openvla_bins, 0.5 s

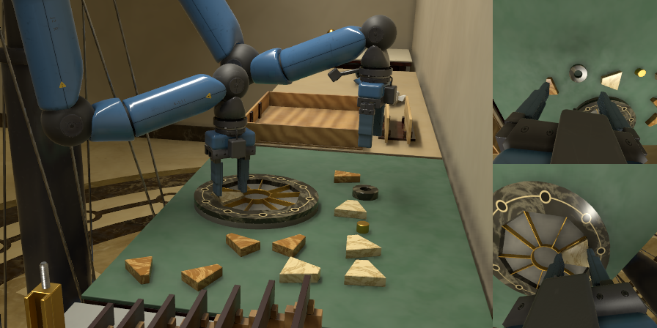R -35 49 1261, -1 95 31, -91 12 -39, 46. L 275 -62 1319, -1 95 31, -40 28 -87, 94. Base. Camera 487, 1 -95 -31

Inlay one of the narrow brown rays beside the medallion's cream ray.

123 140 73 129 114 123 204 84 167 74 127 143 133 203 128 128 128
